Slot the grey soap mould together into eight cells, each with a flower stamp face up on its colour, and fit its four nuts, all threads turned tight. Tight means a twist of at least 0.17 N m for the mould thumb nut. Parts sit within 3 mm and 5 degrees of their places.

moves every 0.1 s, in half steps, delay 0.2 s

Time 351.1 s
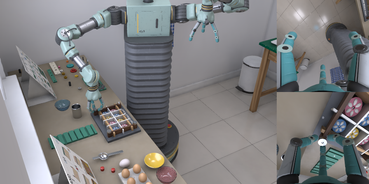C535 R431786619500600500545500411030t500477646i520511646m480511647e391680654 L589675642500600500408500461142t500582647i571459647m429459647e643640680

R499498501499508501500i496498500m505497500
R499498501499518501500t500505500
R500498503500534500500t500502500i496498500m505497500
R500498503500572500500t500501500i499500500m501499500
R500498503500610500500t500504498i495497498m505496497
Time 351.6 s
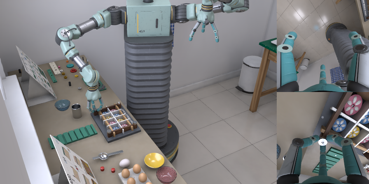C535 R430786619500600500539500408023t500480647i517510647m484509647e390680654 L589675642500600500408500461142t500582647i571459647m429459647e643640680

R500498503500636500500t500508496i491495495m510494494
R500498503500644500500t500510496i488493494m512492493
R500496503500646500500t500509496i488494494
R501496501499646501500
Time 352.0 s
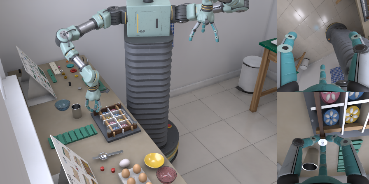C535 R430786619500600500474500403020t500482646i516509646m486509646e389683657 L589675642500600500408500461142t500582647i571459647m429459647e643640680

R501496501497646500500e497518508
R501496501497646500500
R501496501499646499500
R500496500500646500500
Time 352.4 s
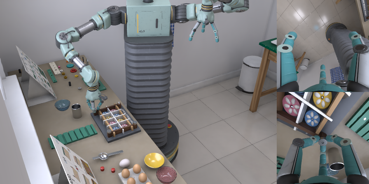C535 R430786619499600500408500460019t500482646i516509646m486509646e388687659 L589675642500600500408500461142t500582647i571459647m429459647e643640680

R500496500500646500500
R500496500499646501500
R500496500497646500500
R500496500497646500500
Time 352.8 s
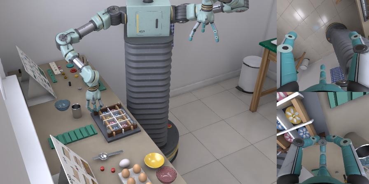C535 R430786619500600500411500546019t500482646i515509646m485509646e387691662 L589674642500600500408500461142t500582647i571459647m429459647e643640680

R500496500499646499500
R499496501500646500500
R499496501500646500500
R499496501500646500500e503520509
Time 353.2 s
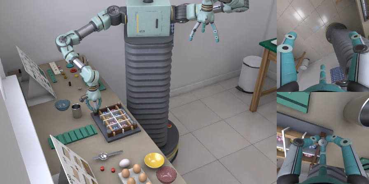C535 R431786619500600500481500598019t500482646i515509646m485509646e386696665 L589675642500600500408500461142t500582647i571459647m429459647e643640680

R499496501500646500500
R499496501500646500500
R499496501500648500500
R499496501499648501500
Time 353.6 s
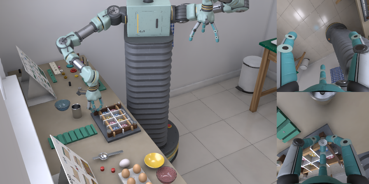C535 R431786619500600500564500576019t500482646i515509646m485509646e386700667 L589675642500600500408500461142t500582647i571459647m429459647e643640680

R499496501499646501500
R499496501500646500500
R499496501500646500500e505524509
R499496501500638500500
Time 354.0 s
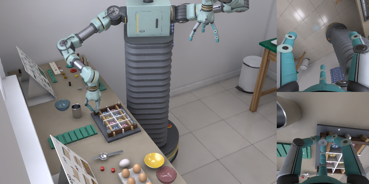C535 R431786619500600500600500497019t500482646i515509646m486509646e387704670 L589675642500600500408500461142t500582647i571459647m429459647e643640680

R499494501500596500500i489493494m511491493
R500494503500548500500
hold
hold
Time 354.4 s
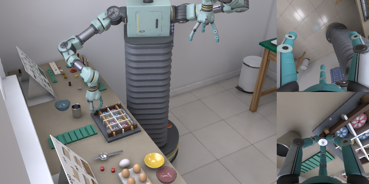C535 R430786619500600500572500430019t500482646i516509646m486509646e387709672 L589675642500600500408500461142t500582647i571459647m429459647e643640680

hold
R500496503500484500500t500504498i494497497m505496497
R500496503500464500500t500501500i500500501m501500500
R500494503500424500500t500498500i501501500m499501500
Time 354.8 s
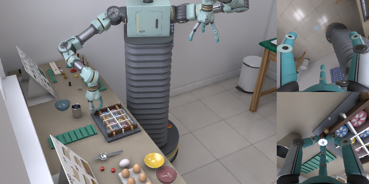C535 R431786619500600500570500429019t500482646i516509646m486509646e387709672 L589675642500600500408500461142t500582647i571459647m429459647e643640680

R500496503500388500500t500497500i503501500m498502500
R500496503500364500500i503500499m498502499
R500498503500356500500t500498500
R499498501500354500500
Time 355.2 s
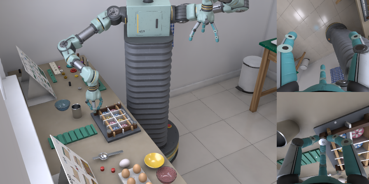C535 R431786619500600500596500470025t500480646i518511647m483510647e387707671 L589674642500600500408500461142t500582647i571459647m429459647e643640680

R501498501500354500500m498501500
R500498503500354500500i500501500e501470480
R501496501500356500500t500499500
R500496503500356500500i500501500
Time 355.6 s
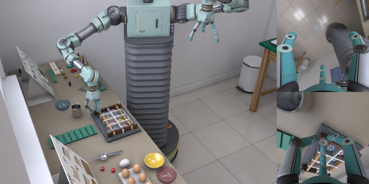C535 R430786619500600500583500556028t500478646i520511646m482511646e386702669 L589675642500600500408500461142t500582647i571459647m429459647e643640680

R501498501500356500500m499500500
R500498503500354500500
R500498503500354500500i501500500
R500496503500354500500
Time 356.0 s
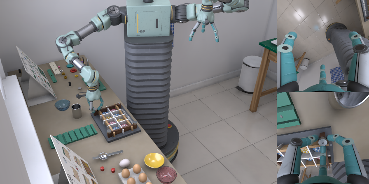C535 R430786619500600500509500600029t500477646i519511646m481512646e386697666 L589675642500600500408500461142t500582647i571459647m429459647e643640680

R501496501500356500500
R501496501500356500500
R501498501500354500500e508474479
R500498503500354500500
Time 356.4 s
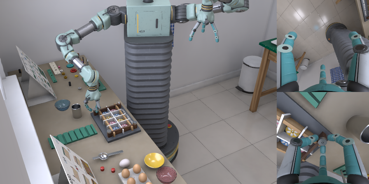C535 R430786619500600500428500570030t500477646i520511646m480512646e386694664 L589675642500600500408500461142t500582647i571459647m429459647e643640680

R499498501500354500500
R500496503500356500500
R501496501500356500500
R501496501500356500500
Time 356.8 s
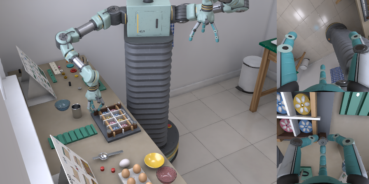C535 R430786619500600500401500487030t500477646i520511646m480512646e387689661 L589675642500600500408500461142t500582647i571459647m429459647e643640680

R500498503500354500500
R500498503500354500500
R500498503500354500500e513476479
R501498501500356500500
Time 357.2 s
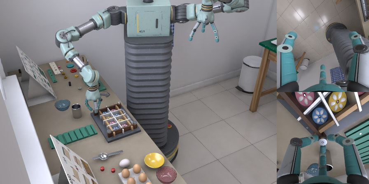C535 R430786619500600500447500415030t500477646i520511646m480512646e388685658 L589675642500600500408500461142t500582647i571459647m429459647e643640680

R500498500500364500500
R500498503500404500500
hold
R500496503
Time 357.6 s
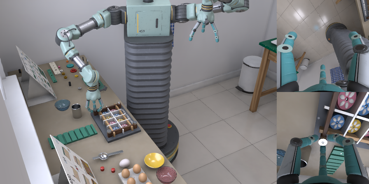C535 R430786619500600500530500405030t500477646i520511646m480512646e390681655 L589675642500600500408500461142t500582647i571459647m429459647e643640680

hold
hold
R501498501499502501500t500504500i496498500m503498500
R501498501499508501500
R500498503501518501500t500504500
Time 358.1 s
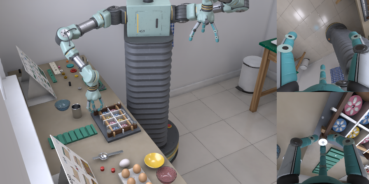C535 R430786619500600500541500409030t500477646i520511646m480512646e390680655 L589675642500600500408500461142t500582647i571459647m429459647e643640680

R500496503500534500500t500504500i496498500m503498500
R499496501500572500500t500499500i496498500m503498500
R500498500499608501500i501500500m503498500
R500498500500636500500t500503499i497499498m502499499
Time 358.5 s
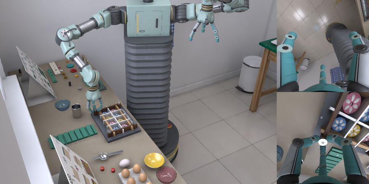C535 R430786619500600500532500405023t500481647i517510646m483510646e390681655 L589675642500600500408500461142t500582647i571459647m429459647e643640680

R500498503500644500500t500508497i492497496m505496497
R500498503499646499500t500512495i488494494m509493494
R500498503497646500500i488494494m510492494e495520510
R500496503497646500500t500510496
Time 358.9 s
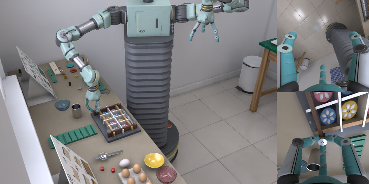C535 R430786619499600500460500408021t500481647i516509646m485510646e389685657 L589675642500600500408500461142t500582647i571459647m429459647e643640680

R501496501499646501500i489494495
R501496501500646500500
R500496500500646500500i489493495
R500496500499646499500
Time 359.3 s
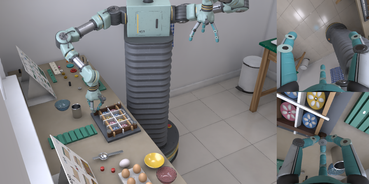C535 R430786619499600500404499473019t500482646i515508646m485509646e387688660 L589675642500600500408500461142t500582647i571459647m429459647e643640680

R499496501497646500500
R500496500497646500500
R500496500499646501500
R500496500500646500500
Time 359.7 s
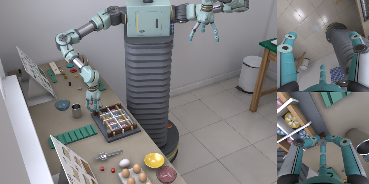C535 R430786619500600500419500559019t500482646i515508646m485509646e387693663 L589674642500600500408500461142t500582647i571459647m429459647e643640680

R500496500500646500500e501518507
R500496500500646500500
R500496500499646501500
R500496500499646501500
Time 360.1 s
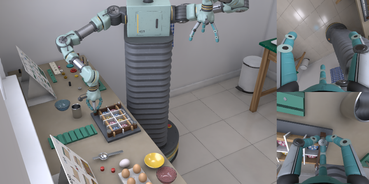C535 R430786619500600500495500600019t500482646i515508646m485509646e386697665 L589675642500600500408500461142t500582647i571459647m429459647e643640680

R500496500497646500500
R500496500497646500500
R499496501497646500500
R500496500500646500500i489492493m509491494
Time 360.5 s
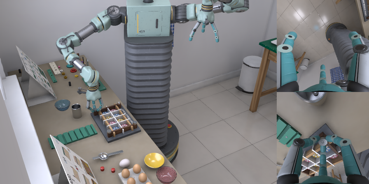C535 R431786619499600500575500566019t500483646i515509646m485510646e386701668 L589675642500600500408500461142t500582647i571459647m429459647e643640680

R499496501500646500500
R500496500500646500500e507524510
R499496501497638500500
R499496501497598500500
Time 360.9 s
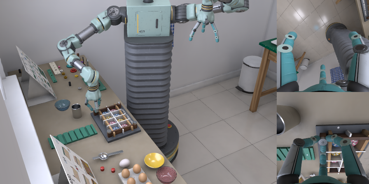C535 R431786619500600500598500483019t500482646i516508646m485510646e387706670 L589675642500600500408500461142t500582647i571459647m429459647e643640680

hold
R499496501500514500500
hold
hold
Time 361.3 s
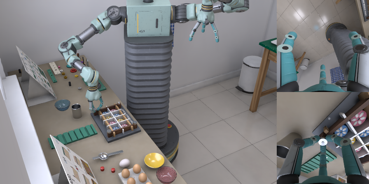C535 R431786619500600500568500427019t500482646i516508646m486509645e387709672 L589675642500600500408500461142t500582647i571459647m429459647e643640680

R499496501500482500500t500507497i491494496m506493497
R499496501500462500500t500502499i497498499m502498499
R499496501500420500500t500499500i501500500m499501500
R499496501500386500500t500498500i502501500m498502500
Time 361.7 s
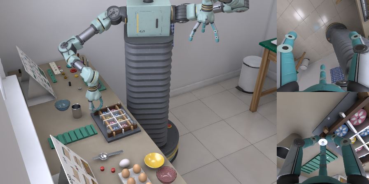C535 R431786619500600500568500427019t500482646i516508646m485509645e387709672 L589675642500600500408500461142t500582647i571459647m429459647e643640680

R499496501500360500500t500497500i503501500m497502500
R500498503500354500500
R500498503500354500500i501500499m499501500
R503498503501354501500e501470477
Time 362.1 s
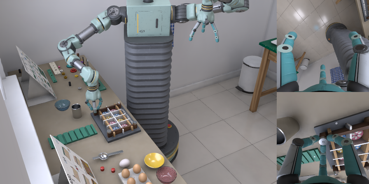C535 R430786619500600500598500478025t500480647i519510647m483511646e387706671 L589675642500600500408500461142t500582647i571459647m429459647e643640680

R503496503501354501500t500499500
R501496501500354500500i501501500m499500500
R500496503500354500500t500499500m498500501
R500498503500354500500t500499500
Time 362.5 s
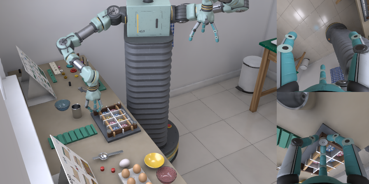C535 R430786619499600500578501563027t500478647i519510646m482512646e386701667 L589675642500600500408500461142t500582647i571459647m429459647e643640680

R500498503500354500500
R500498503500354500500m499500500
R501498501500354500500
R501498501501354501500
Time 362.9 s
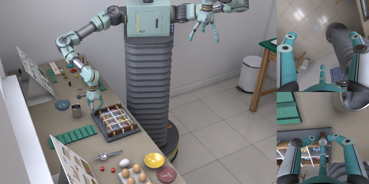C535 R430786619499600500500500600030t500477647i520511646m481512647e386697665 L589675642500600500408500461142t500582647i571459647m429459647e643640680

R501496501501354501500e508476479
R500496503500354500500
R500496503500354500500
R500498503500354500500
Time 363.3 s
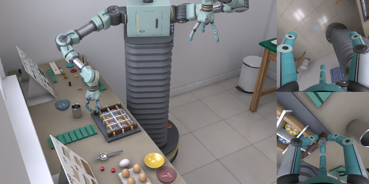C535 R430786619499600500422499562030t500477647i520511646m480512647e387693663 L589675642500600500408500461142t500582647i571459647m429459647e643640680

R501498501500354500500
R500498503501354501500e510476479
R499498501501354501500
R500496500501354501500
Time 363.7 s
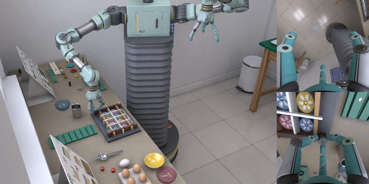C535 R430786619500600500403499478030t500477647i520511646m480512647e387689661 L589675642500600500408500461142t500582647i571459647m429459647e643640680

R501496501501354499500
R501496501501354499500
R500498503500354500500e515474478
R500498503500362500500
